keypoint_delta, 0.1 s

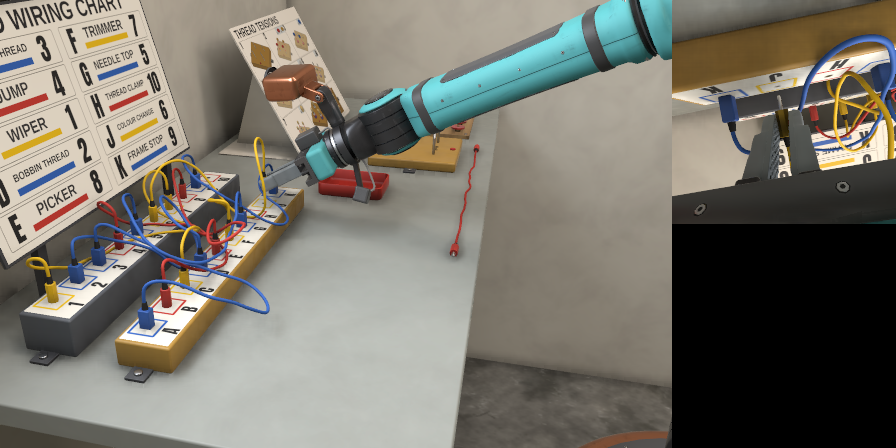R -107 381 1017, -86 49 13, -15 0 -99, 11. Base. Camera 455, 0 41 91, 100 0 0

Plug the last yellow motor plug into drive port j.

R499502500499501489502501510 B500500500
